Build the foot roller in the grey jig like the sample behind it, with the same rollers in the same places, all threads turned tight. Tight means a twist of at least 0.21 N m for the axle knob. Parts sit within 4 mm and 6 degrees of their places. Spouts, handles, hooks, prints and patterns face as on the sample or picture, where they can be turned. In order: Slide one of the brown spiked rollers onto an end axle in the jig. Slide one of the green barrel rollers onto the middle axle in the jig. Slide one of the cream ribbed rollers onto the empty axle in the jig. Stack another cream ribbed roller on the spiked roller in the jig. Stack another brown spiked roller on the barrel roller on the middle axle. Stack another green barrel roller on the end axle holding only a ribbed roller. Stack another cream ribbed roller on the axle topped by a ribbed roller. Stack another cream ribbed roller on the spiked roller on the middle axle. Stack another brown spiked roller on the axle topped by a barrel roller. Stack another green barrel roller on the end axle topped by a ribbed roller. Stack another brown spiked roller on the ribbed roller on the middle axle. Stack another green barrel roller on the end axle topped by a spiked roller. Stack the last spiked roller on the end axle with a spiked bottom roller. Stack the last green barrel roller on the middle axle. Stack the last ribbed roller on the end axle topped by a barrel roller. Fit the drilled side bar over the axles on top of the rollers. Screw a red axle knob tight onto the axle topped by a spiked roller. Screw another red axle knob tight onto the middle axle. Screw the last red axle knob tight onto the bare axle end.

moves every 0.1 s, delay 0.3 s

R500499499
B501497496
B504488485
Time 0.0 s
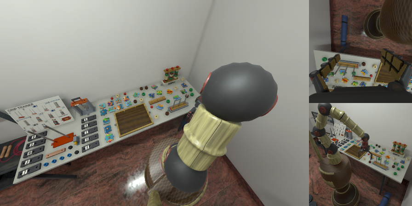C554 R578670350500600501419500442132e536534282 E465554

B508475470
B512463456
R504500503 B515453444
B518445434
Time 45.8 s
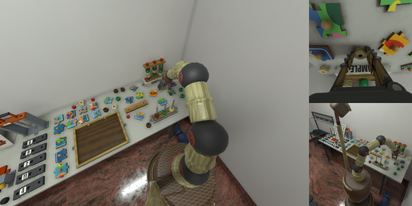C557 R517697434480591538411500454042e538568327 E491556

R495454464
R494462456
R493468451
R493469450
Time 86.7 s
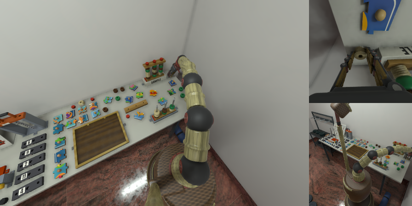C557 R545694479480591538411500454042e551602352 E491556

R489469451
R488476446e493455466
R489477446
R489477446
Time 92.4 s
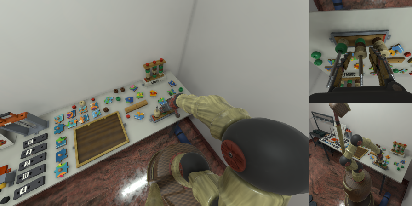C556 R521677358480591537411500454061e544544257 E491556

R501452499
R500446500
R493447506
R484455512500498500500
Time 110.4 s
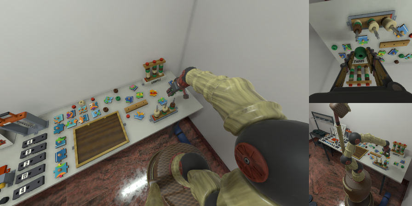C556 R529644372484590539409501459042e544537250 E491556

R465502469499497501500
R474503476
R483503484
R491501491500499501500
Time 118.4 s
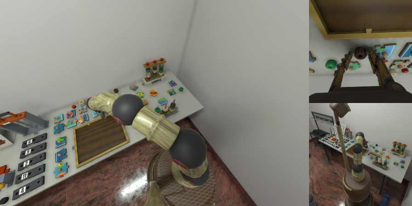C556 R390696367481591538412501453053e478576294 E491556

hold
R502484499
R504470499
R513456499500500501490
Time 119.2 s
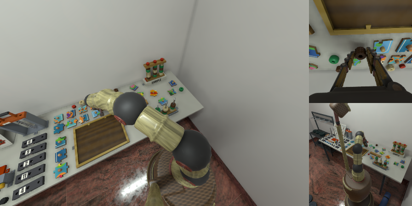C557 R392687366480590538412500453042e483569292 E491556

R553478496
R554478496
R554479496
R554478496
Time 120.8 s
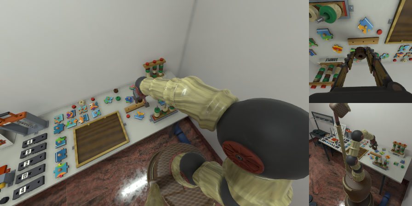C556 R475649361479590537412499453041e541536259 E491556

R557493496
R555495497
R551498497
R539499497
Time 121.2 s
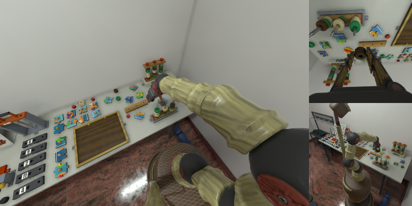C556 R498644360479590537412499453041e547535247 E491556

R526501498
R515500499
R509499499
hold
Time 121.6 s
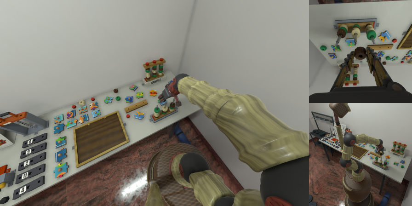C556 R517643359479590538412499453041e546536240 E491556

hold
hold
hold
hold
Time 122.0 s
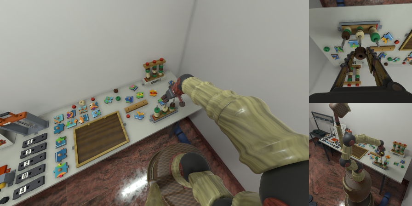C556 R521643358480591538411500454041e546536239 E491556

R501507500
R501514501
R501518501
R501517500
R501518498
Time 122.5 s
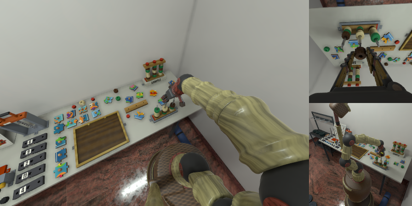C556 R521644359481591538411500454041e546536240 E491556

R501518498
R501524499
R501529499
R501530500
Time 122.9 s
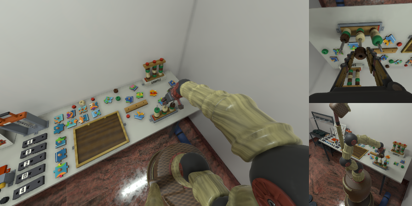C556 R521652359480591538411500454041e545537244 E491556

R501524499500500500519
R501515499
R501508499
hold
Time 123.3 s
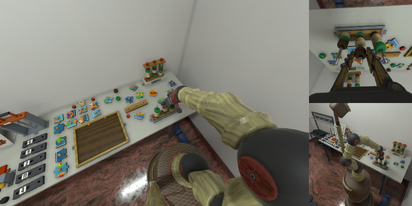C556 R521664359480591537411500454041e544539251 E491556

hold
R501499499
hold
hold
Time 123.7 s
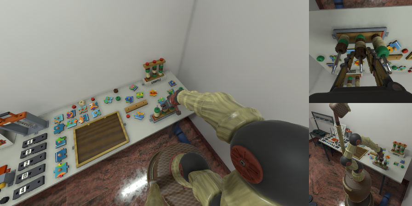C556 R521669359481591537411500454045e544540253 E491556

hold
R501484499
R501468499
R501452500
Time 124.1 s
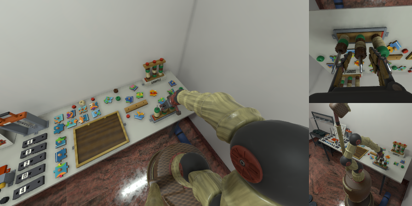C556 R521669359481591537411500454061e544540253 E491556

R502446502
R507446511
R515455521
R524476534
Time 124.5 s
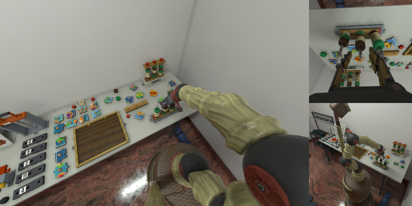C556 R521656359481591537411500454061e545537247 E491556

R530496543
R532513546
R531522544
R530527541
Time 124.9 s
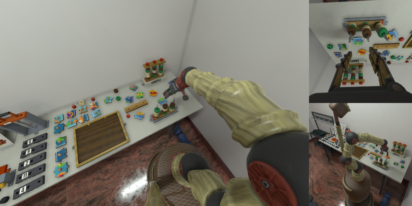C556 R528641369480591537411500453061e544535248 E491556

R529527541
R529528541
R529529541
R529529541
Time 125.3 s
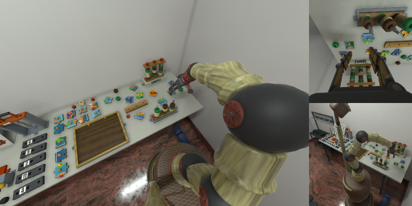C556 R540650387480591536412499453061e545537268 E491556

R529529541
R529529541
R528529540
R527527539
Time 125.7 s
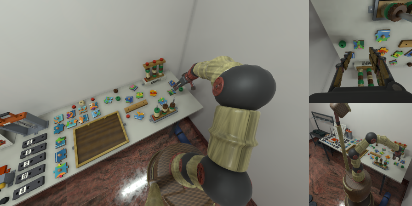C557 R552663405480591536412499453061e550544289 E491556

R525525536
R518518527
R512511517
R506504509
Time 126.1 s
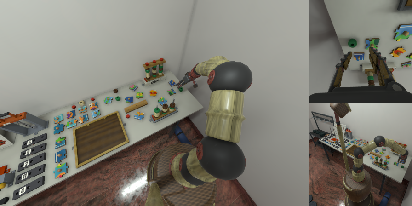C557 R563675421480591536412499453061e556554308 E491556

R502502504
R500499502501500500500
R500499500
hold
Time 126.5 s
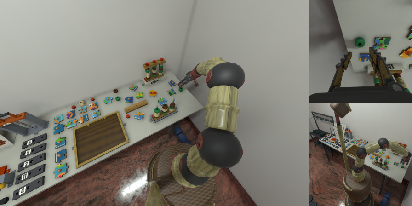C557 R568680428480591537411500454061e560561316 E491556

hold
hold
hold
R498498498
R497498498
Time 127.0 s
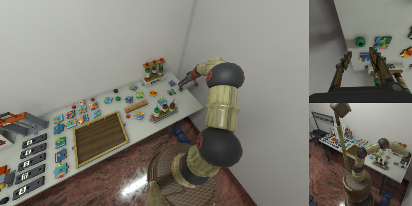C557 R568680428480591537411500453061e560561317 E491556

hold
hold
hold
R500508498
R500518498
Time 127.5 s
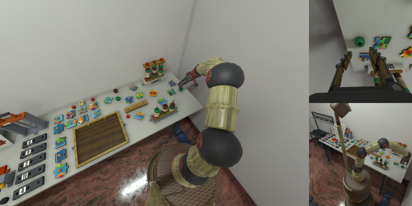C557 R568680428480591537411500454061e560561317 E491556

R499528497
R499528498
R499523497
R500514498501500500474
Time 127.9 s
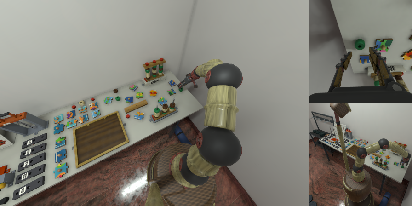C557 R568685428480591537411500454061e560563318 E491556

R500508499
R499504499
hold
R500499499
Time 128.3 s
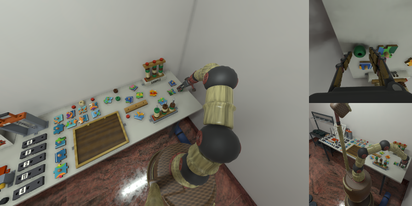C557 R568695427480591537411500454061e561568321 E491556

R500498499
hold
hold
Re497510496
Re497510496
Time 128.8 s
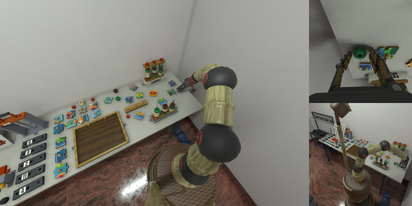C557 R568696428480591538411500453060e561569322 E491556

hold
hold
hold
R499485498500500500490
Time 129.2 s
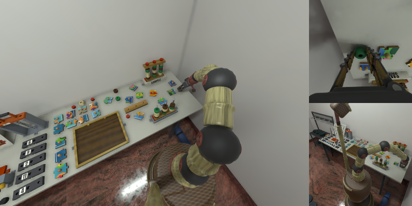C557 R568696428480590538411500454043e561570320 E491556

R498470496
R495454490
R491451481
R486453472
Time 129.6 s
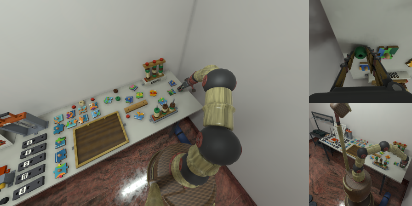C557 R568695427480591537411500453042e560569319 E491556

R482459464
R479463459
R479465458499500500500
R479466457
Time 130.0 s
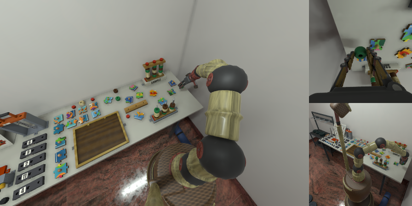C557 R565676421480590538411500454042e557557308 E491556

R479466458
R479465458
R480466458
R479468456e489489451
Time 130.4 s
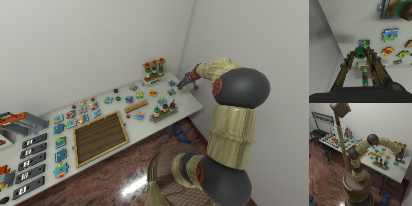C557 R556661404481590539411501454042e551546289 E491556

R478472454e490492450
R478481454e492494453
R479488457e494496458
R484496466e496499469
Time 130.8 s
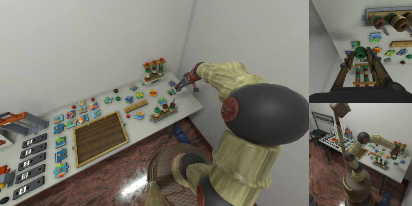C556 R548648387481590539411501454042e546539268 E491556

R489500477e498501481
R495501487e499501491
R498500493
hold
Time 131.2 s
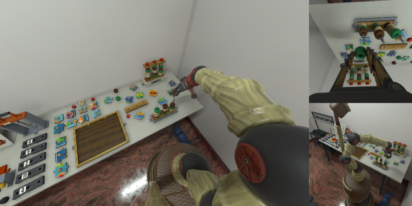C556 R539642371481590538411501454042e544538250 E491556

R500499498
hold
hold
hold
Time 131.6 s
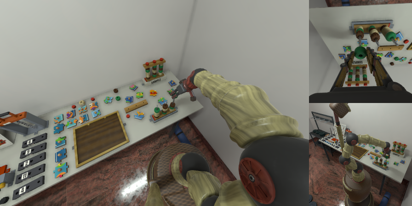C556 R538643367480591538411500454042e543538246 E491556

hold
hold
R502499499
hold
R502499499
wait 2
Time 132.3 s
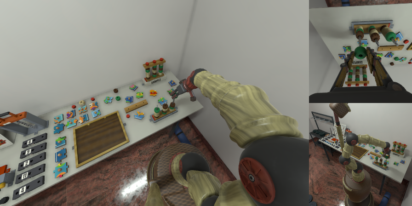C556 R538643367480591537411500454042e543538247 E491556

hold
R501506500
R500513501
R500517501
R501516499
R501516498
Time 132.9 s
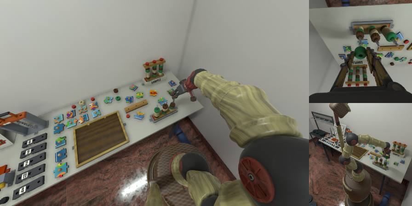C556 R538644367480591537411500454042e543538247 E491556

R501517498
R501524499
R501531499
R500530500
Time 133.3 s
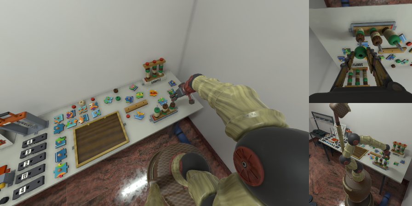C556 R538652367480591537411500454042e544539250 E491556

R501523499501500500518
R501514499
R501507499
hold
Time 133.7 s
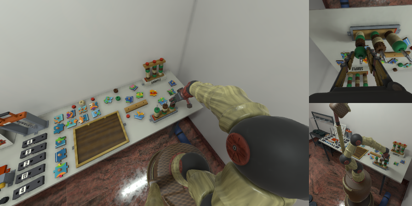C556 R538663367480591537411500454042e544541257 E491556

hold
hold
hold
hold
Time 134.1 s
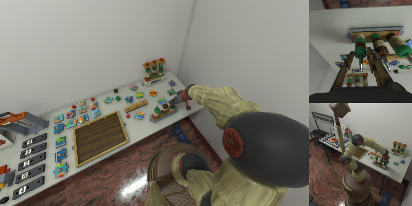C556 R538668367480590538411500454049e544543259 E491556

hold
R500485499
R500470499
R499455500
R496449501
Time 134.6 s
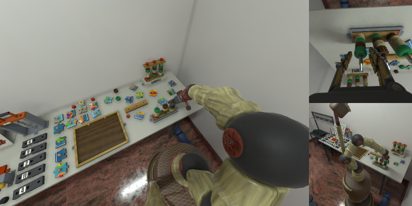C556 R538668367480590538411500454060e544543258 E491556

R484452508
R470463513
R457484518499499500500
R452500519500497500500
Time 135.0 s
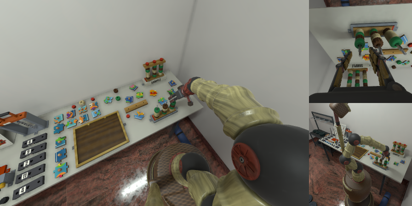C556 R537652368480590538411500454060e544539251 E491556

R450510520
R450513519500498501500
R449514519500498501500
R449514519501497501500
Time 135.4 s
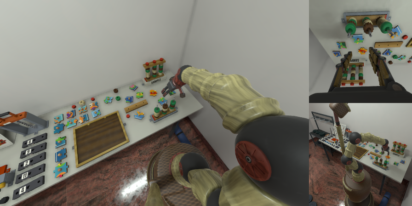C556 R521644374481591537412501452060e544536255 E491556

R450514519
R451514519501498501500
R450514520500498502500
R450514520501497502500
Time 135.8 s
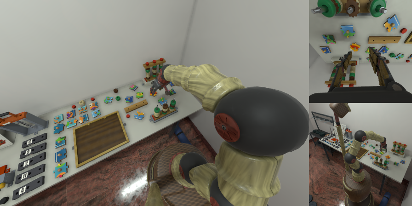C556 R500650382480591536413501450060e540538269 E491556

R451514520
R451514519501498501500
R450514519500498501500
R450514519500498501500
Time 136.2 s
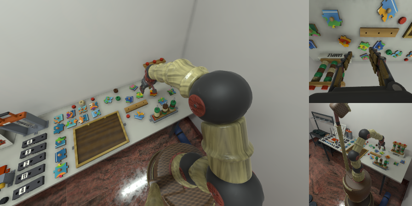C557 R479656391478591536415500448060e531542283 E491556

R451514520501498501500
R451514520501498501500
R450514520501497501500
R450514519
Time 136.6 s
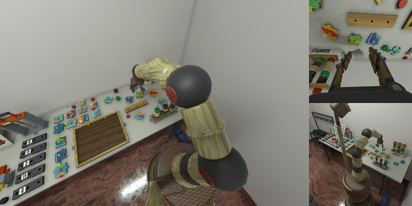C557 R458662399478591535416500446060e520548296 E491556

R451514520501498501500
R451514520501498501500
R451514520501498501500
R451514519501498501500
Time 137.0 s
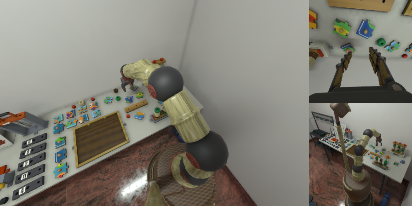C557 R438669407477591534418500443060e507558307 E491556

R454512518501498501500
R459511517501498501500
R470508513
R481505508
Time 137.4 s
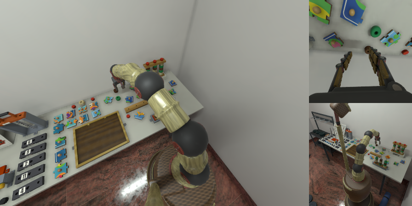C557 R417675415476591534419501441060e494571316 E491556

R491501504
R496499501
R499499500500499501500
R500499500
